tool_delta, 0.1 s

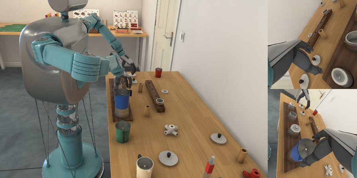R -37 550 1006, -1 100 -1, 58 2 81, 96, tips 15 -10 124, 21 103 125, 4 103 126. L -16 634 1443, 0 100 0, -95 0 32, 74, tips 15 -2 124, 21 -91 126, 4 -91 125. Base. Camera 1532, 2 48 88, 100 -5 0

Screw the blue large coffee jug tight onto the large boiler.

R499501500499500466500t500499500i500499500m500501500 L500500500500500500501t500501500i500500500m500500500 B500500500
